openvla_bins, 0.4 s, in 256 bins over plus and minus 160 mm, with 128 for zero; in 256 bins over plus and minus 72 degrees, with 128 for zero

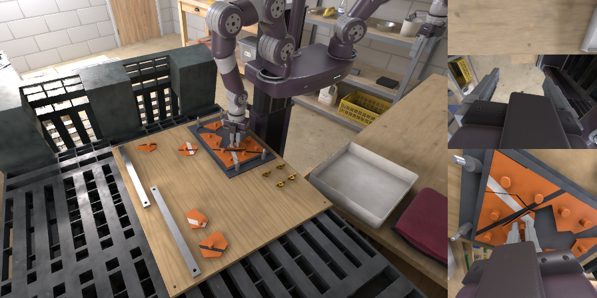R 51 -28 1134, 1 76 65, -92 -25 31, 15. L 878 -434 1201, 2 76 65, -87 34 -37, 94. Base. Camera 1672, -1 -76 -65

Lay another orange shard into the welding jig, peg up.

128 128 129 128 128 128 1 128 128 128 128 128 128 255 128 128 128
